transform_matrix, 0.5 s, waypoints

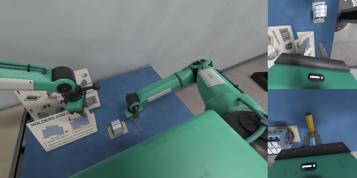R 410 -151 44, 1 0 -100, 13 -99 0, 18. L 445 84 263, 0 0 -100, -97 25 0, 44. Base. Camera 126 -31 724, 58 -26 -77, -40 -92 0
right matrix: 0.992 0.127 0.011 0.410 0.127 -0.992 -0.002 -0.151 0.010 0.003 -1.000 0.044; gripper: 0.018
left matrix: -0.247 -0.969 -0.004 0.445 -0.969 0.247 0.002 0.084 -0.001 0.005 -1.000 0.263; gripper: 0.044
base: 0.000 0.000 0.000

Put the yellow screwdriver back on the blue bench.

right matrix: 0.993 0.118 -0.002 0.409 0.118 -0.993 -0.002 -0.152 -0.002 0.001 -1.000 0.018; gripper: 0.000
left matrix: -0.247 -0.969 -0.005 0.445 -0.969 0.247 0.002 0.084 -0.001 0.005 -1.000 0.263
